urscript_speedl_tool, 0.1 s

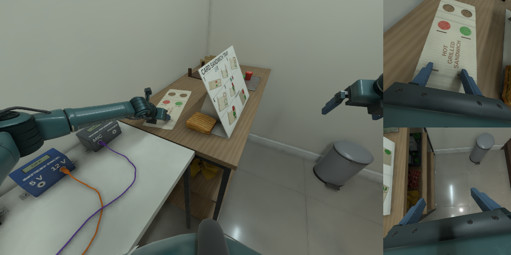R 463 250 365, 22 85 47, 94 -7 -32, 110. L -148 430 595, 17 69 70, 97 0 -23, 67. Base. Head 6 40. Camera 446, 0 64 77, 100 0 0

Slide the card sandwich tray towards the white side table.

speedl(in_tool([0.000, 0.000, 0.000, 0.00, 0.00, 0.00]), a=5) # right
rq_move(0) # right
speedl(in_tool([-0.099, 0.011, -0.095, 0.19, -0.12, -0.20]), a=5) # left
rq_move(100) # left
set_base([0.000, 0.000, 0.00])
set_head([0.00, 0.00])
